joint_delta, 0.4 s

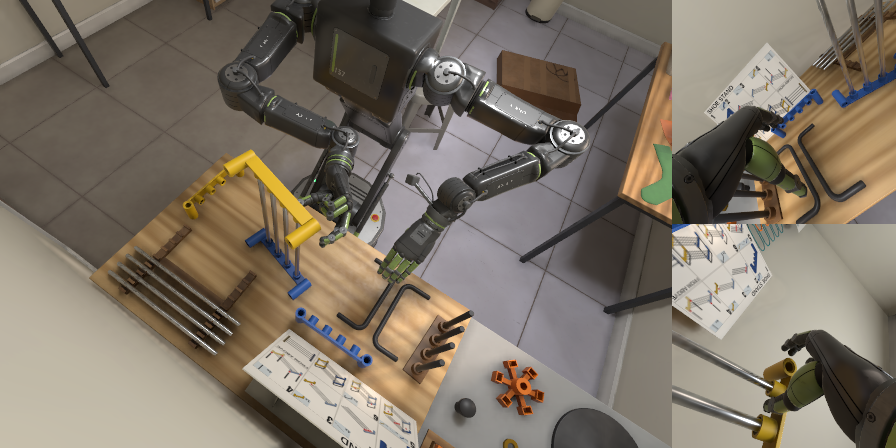R joints 84 -3 -92 94 -9 -75 3, 552 170 398, 97 -24 2, 24 97 4, 83, tips 15 -2 125, 24 96 125, 6 95 125, -10 40 65, -22 39 59. L joints 59 93 -70 126 59 -43 37, 421 361 222, 12 0 -99, -98 17 -12, 96, tips 15 12 123, 21 -106 124, 4 -106 125, -13 -107 122, -28 -104 102. Torso joints 453. Base. Camera 833 335 1037, -43 -17 -89, -55 83 11

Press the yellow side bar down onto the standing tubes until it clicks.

R494486500528496459492501t500499500i500500500m500500500r500500500l500500500 Li500500500m500500500 B500500500
